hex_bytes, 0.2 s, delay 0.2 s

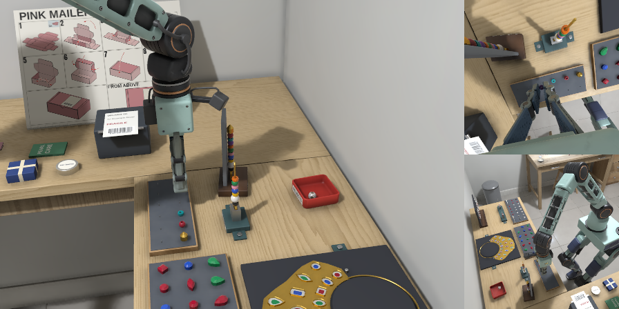R -109 524 765, 0 100 -1, 16 -1 -99, 11. Base. Camera 594, -1 52 85, 100 2 0

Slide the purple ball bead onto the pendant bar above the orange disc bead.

9088AF629800800800F48800800800
